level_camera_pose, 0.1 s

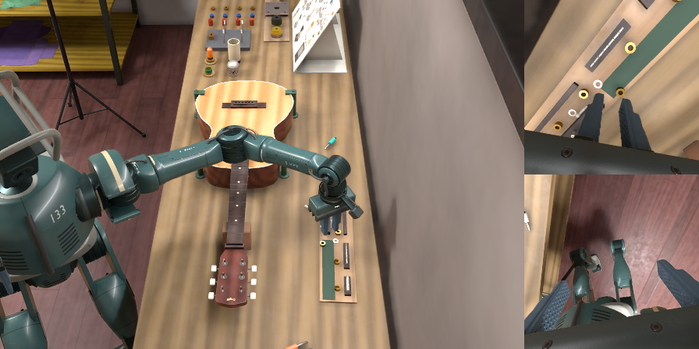R -567 1000 709, 0 100 0, -88 0 -48, 110. L 151 1259 1105, 0 100 1, -91 0 -42, 21. Base. Camera 2132, -1 69 72, 100 2 0
R358750427500600500412500452110 L538815526500600501409500458021 B500500500

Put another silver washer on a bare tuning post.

L542818529501600501406501466021
